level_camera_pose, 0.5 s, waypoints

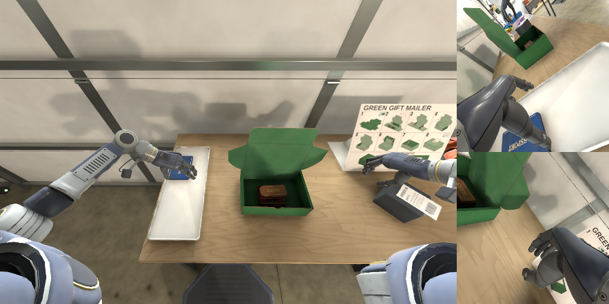R 492 459 288, -1 99 14, -47 -13 87, 33, tips 15 23 124, 21 71 125, 4 71 125, -13 71 122, -27 74 110. L -197 559 353, 17 98 0, -98 17 1, 96, tips 15 13 123, 23 -102 125, 7 -106 125, -10 -40 66, -21 -39 60. Base. Head 0 49. Camera 1401, 0 75 66, 100 0 0
R623615322499599514453487587033t500500500i500500500m500500500r500500500l500500500 L451640338517598500402517501096t500500500i500500500m500500500r500500500l500500500 B500500500 E500500

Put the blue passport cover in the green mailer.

R623615322499599514453487587034i500501500 L453648342517598500402517501096t500500501i501496499
